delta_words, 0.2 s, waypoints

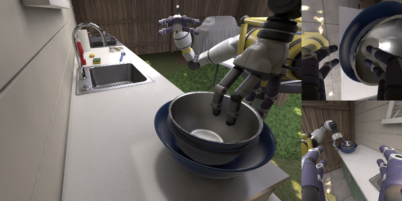R 173 106 1082, -10 7 -99, -99 2 10, 202, tips 29 -117 235, 29 116 235, -29 116 235, -29 -116 235. L 295 311 440, -19 98 -9, -89 -21 -40, 103, tips 29 65 234, 29 -64 234, -29 -64 234, -29 65 235. Camera 427, -1 51 86, 100 1 0

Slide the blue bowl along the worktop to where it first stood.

R right 0 L left 5 near 2 tipaway 0 open 1t500500500i500500500m500500500r500500500
